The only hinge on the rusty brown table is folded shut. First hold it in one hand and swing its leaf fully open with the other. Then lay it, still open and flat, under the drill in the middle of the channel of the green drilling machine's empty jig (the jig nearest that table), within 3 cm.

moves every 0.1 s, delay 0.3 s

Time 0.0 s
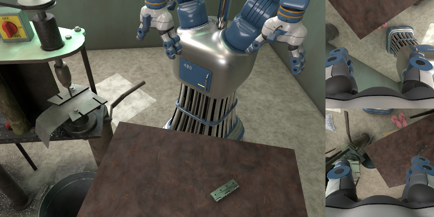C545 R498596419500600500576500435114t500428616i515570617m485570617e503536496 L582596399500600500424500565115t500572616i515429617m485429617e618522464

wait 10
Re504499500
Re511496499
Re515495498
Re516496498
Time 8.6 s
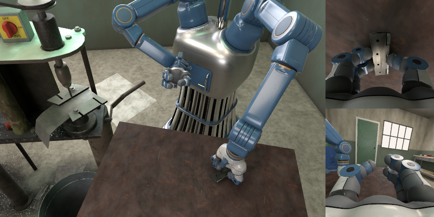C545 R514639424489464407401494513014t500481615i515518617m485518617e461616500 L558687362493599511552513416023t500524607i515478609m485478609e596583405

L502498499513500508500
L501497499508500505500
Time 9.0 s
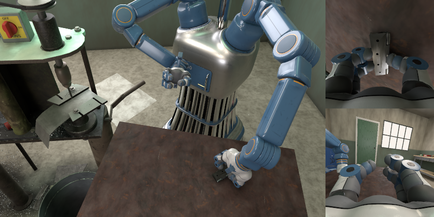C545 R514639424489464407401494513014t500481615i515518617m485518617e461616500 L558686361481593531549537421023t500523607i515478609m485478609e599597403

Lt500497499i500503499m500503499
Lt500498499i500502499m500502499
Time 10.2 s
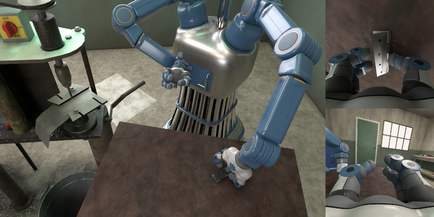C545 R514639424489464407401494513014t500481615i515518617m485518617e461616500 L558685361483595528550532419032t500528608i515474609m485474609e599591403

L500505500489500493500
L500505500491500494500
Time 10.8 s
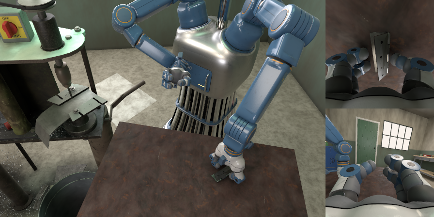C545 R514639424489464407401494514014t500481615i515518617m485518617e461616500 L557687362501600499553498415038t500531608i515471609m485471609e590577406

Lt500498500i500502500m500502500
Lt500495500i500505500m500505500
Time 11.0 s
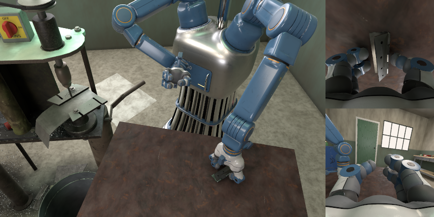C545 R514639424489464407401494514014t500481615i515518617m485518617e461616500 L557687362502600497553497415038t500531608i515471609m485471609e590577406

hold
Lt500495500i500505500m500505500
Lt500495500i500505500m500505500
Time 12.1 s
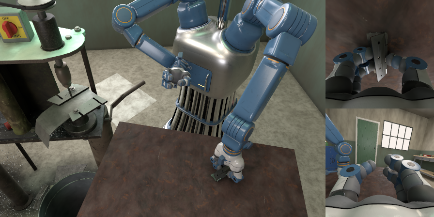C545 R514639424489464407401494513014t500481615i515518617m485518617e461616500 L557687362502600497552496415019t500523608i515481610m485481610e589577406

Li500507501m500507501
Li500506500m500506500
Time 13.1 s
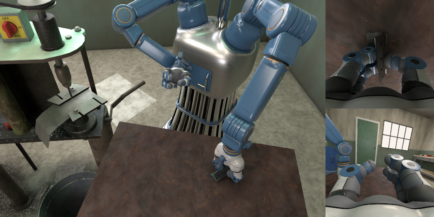C545 R514639424489464407401494513014t500481615i515518617m485518617e461616500 L557687362502600497552496415000t500518604i515495608m485495608e589577406

Lt500494498i500506496m500506496
Lt500494497i500507495m500507495
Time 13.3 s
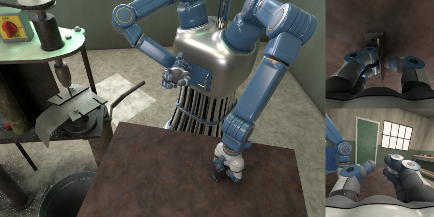C545 R514639424489464407401494513014t500481615i515518617m485518617e461616500 L557687362502600497552496415000t500517604i515497608m485497608e589577406

Lt500494497
Lt500493497i500508494m500508494
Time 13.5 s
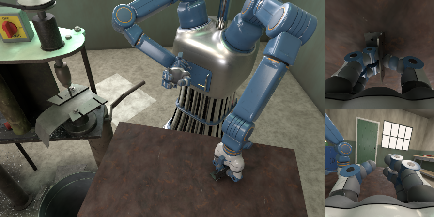C545 R514639424489464407401494513014t500481615i515518617m485518617e461616500 L557687362502600497552496415000t500516605i515497608m485497608e589577406

L500500501
L500496501
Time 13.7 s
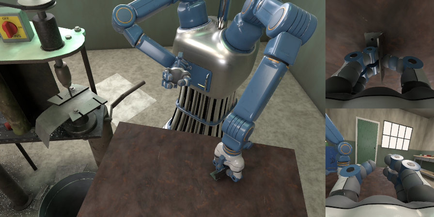C545 R514639424489464407401494513014t500481615i515518617m485518617e461616500 L557687362502600497552496415000t500516605i515496609m485496609e589577406

R501500499 L500491501501499500500
R502500498 L499482501502496501500
R503500498 L498475502504491501500t500492495i500509492m500509492
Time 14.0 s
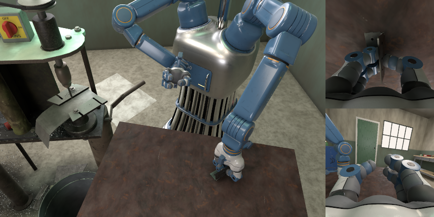C545 R514639424489464407401494513014t500481615i515518617m485518617e461616500 L557687362502600497553496415000t500516606i515497609m485497609e589577407

R504501497 L496470504509478503500
R504501496 L493468507514467505500
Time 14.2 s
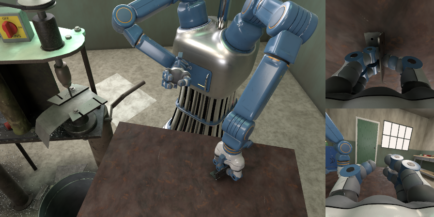C545 R514639423489464407401494514014t500481615i515518617m485518617e461616500 L557685362502600497553497415000t500515606i515496610m485496610e590576407

R504501496 L492471507516463505500
R505501496 L491474508517462505500
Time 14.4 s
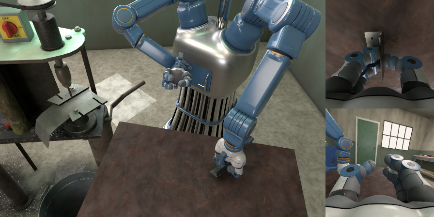C545 R515639423489464407401494513014t500481615i515518617m485518617e461616500 L557680363501600500558499419000t500515606i515496610m485496610e591573408

R505501496 L491476508517462504500
R505501496 L492478508518462503500
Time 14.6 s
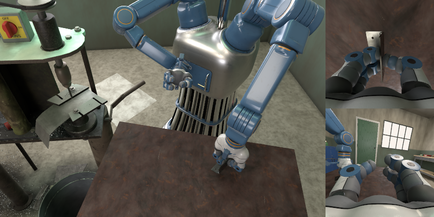C545 R515639422489464407401494514014t500481615i515518617m485518617e462617499 L556673364496599510576509436000t500515606i515496610m485496610e593571408

R504501496 L492479508519463503500
R504502495 L492480508520464502500
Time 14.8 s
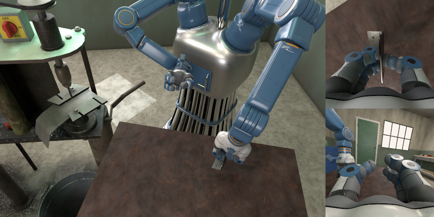C545 R516640421489464407401494513014t500481615i515518617m485518617e463617498 L554668366489597520591519462000t500515606i515496610m485496610e594570408

R504502495 L492482508522465502500
R504501496 L492483508523465501500
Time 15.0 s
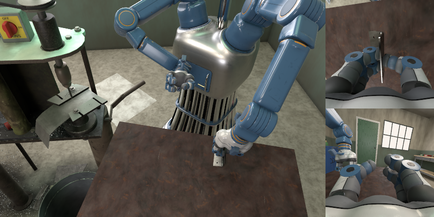C545 R517640420489464407401494514014t500481615i515518617m485518617e464618497 L552664367482595526596523484000t500515606i515496610m485496610e596570408

R505501496 L493484508523465501500
R505501496 L492484508524466501500
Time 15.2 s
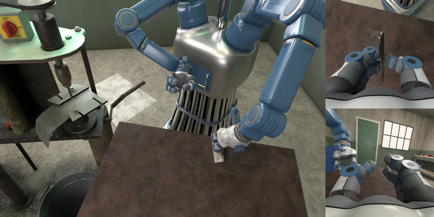C545 R518641419489464407401494513014t500481615i515518617m485518617e465619496 L550658369469588535594524522000t500515606i515496610m485496610e598569409

R505501496 L492486508526467501500
R504501496 L492487508527469501500
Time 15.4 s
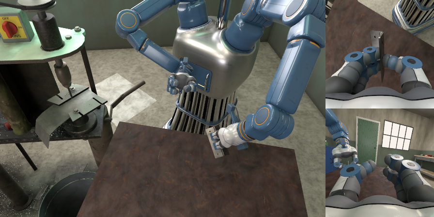C545 R519641418489464407401494514014t500481615i515518617m485518617e465619495 L548655371458582540584518550000t500515606i515496610m485497610e600570409

R504502496 L493488508528470501500
R505502496 L492488509529470501500
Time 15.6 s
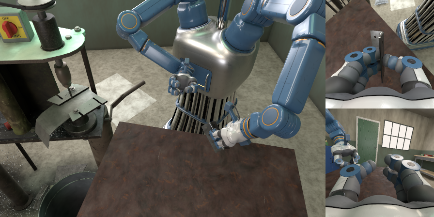C545 R520641417489464407401494514014t500481615i515518617m485518617e466620494 L546651373447574542568507573000t500515606i515496610m485497610e602569409

R505501496 L492490509530471502500
R505501495 L492491509530472503500
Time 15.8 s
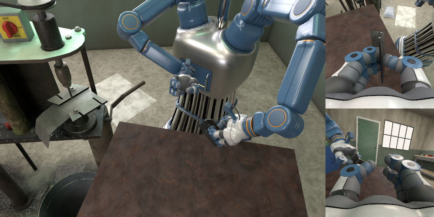C545 R521642416489464407401494514014t500481615i515518617m485518617e467620493 L545649374437565542549491587000t500515606i515496610m485497610e605568409

R504501495 L493492508531473504500
R504501496 L492492509532474505500e518502503
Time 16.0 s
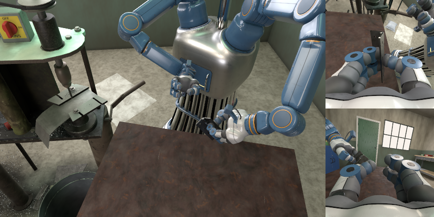C545 R522642415489464407401494514014t500481615i515518617m485518617e468621492 L543646376427556540528471592000t500515606i515496610m485497610e607567410

R505501496 L491494509533475507500e518505502
R505502496 L492495509533476508500
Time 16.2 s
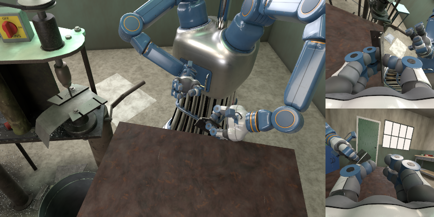C545 R523642414489464407401494514014t500481615i515518617m485518617e469621491 L541644378418546535509451587000t500515606i515496610m485497610e610567411

R505502496 L492496509533477509500
R504501496 L491496509532478510500
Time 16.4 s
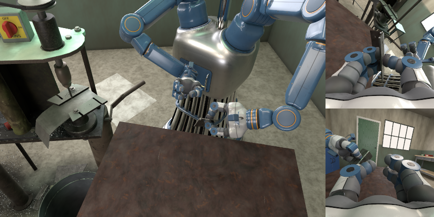C545 R524643413489464407401494514014t500481615i515518617m485518617e470622490 L539643380410535527495431573000t500515606i515496610m485497610e614567411

R503500496 L493496508527482509500t500493496i500510491m500510491
R503501497 L495497506521486507500
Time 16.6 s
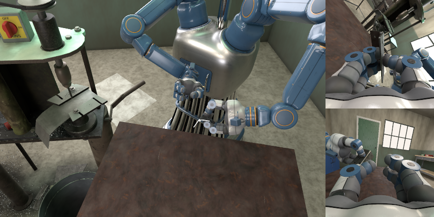C545 R525643412489464407401494514014t500481615i515518617m485518617e471622490 L538642382406527520489419557000t500515606i515496610m485497610e617568412

L496498504515490504500
R501500500 L498499503509494503500
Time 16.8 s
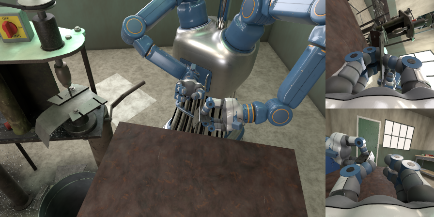C545 R526643411489464407401494514014t500481615i515518617m485518617e472623489 L536641384402517509487406533000t500515606i515496610m485497610e621570412

R501500500 L499499502504497502500
hold
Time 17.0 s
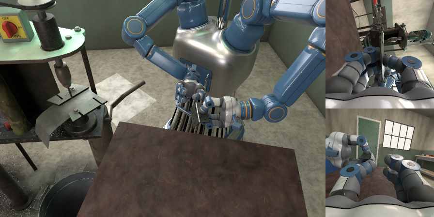C545 R526644410489464407401494514014t500481615i515518617m485518617e472623488 L534640385400509497491401509000t500515607i515497609m485497609e622571412

hold
R500499499500500501500
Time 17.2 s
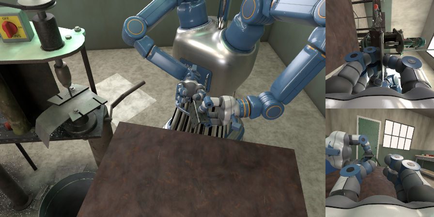C545 R527644410489464407401494514014t500481615i515518617m485518617e472623488 L534640386401507492493400501000t500515607i515497609m485497609e623571412

R499499494499501507500
R499500488499501513500
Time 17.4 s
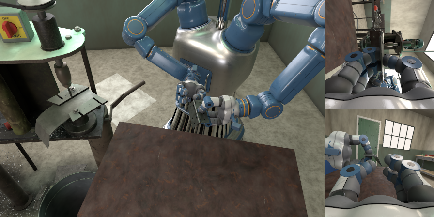C545 R527644410489464407401494514014t500481615i515518617m485518617e473623488 L534640386401507491493400499000t500515607i515497609m485497609e623571412

R499500483500501514500
R499500481500501512500
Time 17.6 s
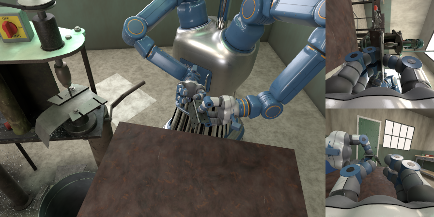C545 R527644409490464407401492514014t500481615i515518617m485518617e473623488 L534640386401507491493400500000t500515607i515497609m485497609e623571412

R500500483499501507500
R501500487
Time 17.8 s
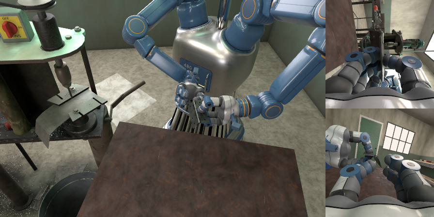C545 R526644406493462408403482515014t500481615i515518617m485518617e473621486 L534640386401507491493400500000t500515607i515497609m485497609e623571412

R501499493
hold
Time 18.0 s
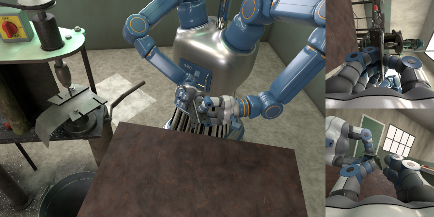C545 R526644402496461408405474516014t500481615i515518617m485518617e475619484 L534640386401507491493400500000t500515607i515497609m485497609e623571412

hold
R500500501
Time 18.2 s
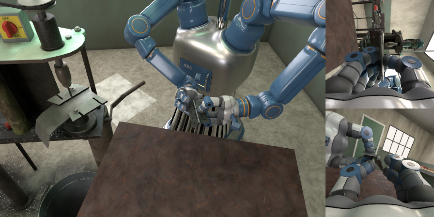C545 R526644399496461408405474516014t500481615i515518617m485518617e476619483 L534640386401507491493400500000t500515607i515497609m485497609e623571412

hold
hold
Rt500504500i500495500m500495500
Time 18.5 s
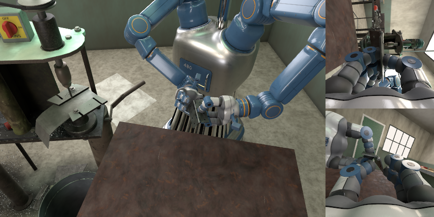C545 R526644399495461408405474516014t500481615i515518617m485518617e476619483 L534640386401507492493400500000t500515607i515497609m485497609e623571412

hold
Rt500504500i500494501m500494501
Rt500504500i500493502m500493502
Rt500504500i500493501m500493501
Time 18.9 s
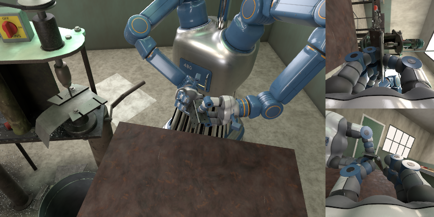C545 R526644399495461408405474516013t500481616i515517618m485517618e476619483 L534640386401507492493400500000t500515607i515497609m485497609e623571412

Rt500504500i500493499m500493499
Rt500505500i500494498m500494498
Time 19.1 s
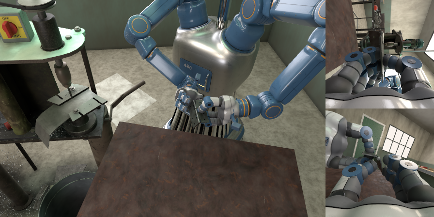C545 R526644399495461408405474516008t500484616i515514618m485514618e476619483 L534640386401507492493400500000t500515607i515497609m485497609e623571412

Rt500503500i500497499m500497499
Rt500506496i500494497m500495497
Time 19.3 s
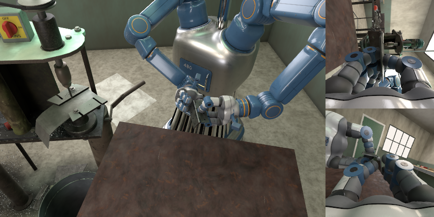C545 R526644399495461408405474516003t500486616i515512621m485512621e476619483 L534640386401507492493400500000t500515607i515497609m485497609e623571412

Rt500512491i500488493m500488493
Rt500516486i500483489m500484489
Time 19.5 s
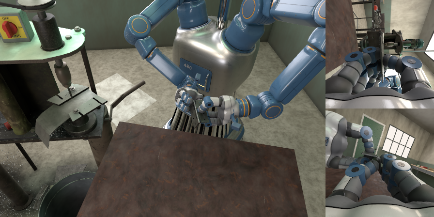C545 R526644399495461408405474516000t500488616i515509620m485509620e476619483 L534640386401507492493400500000t500515607i515497609m485497609e623571412

Rm500485490
Ri500484491m500484491
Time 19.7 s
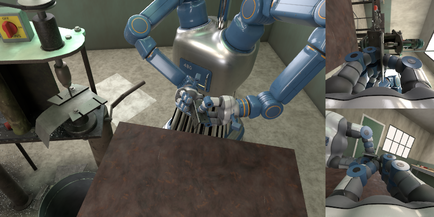C545 R526644399495461408405474516000t500489616i515509620m485509620e476619483 L534640386401507492493400500000t500515607i515497609m485497609e623571412

Rt500515488
hold
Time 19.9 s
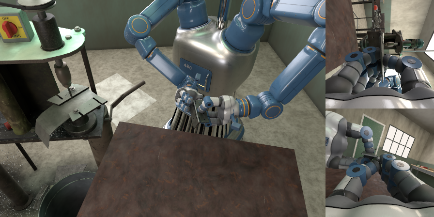C545 R526644399495461408405474516000t500490615i515508619m485508619e476619483 L533640386401507492493400500000t500515607i515497610m485497609e623571412

hold
L500499500500500499500
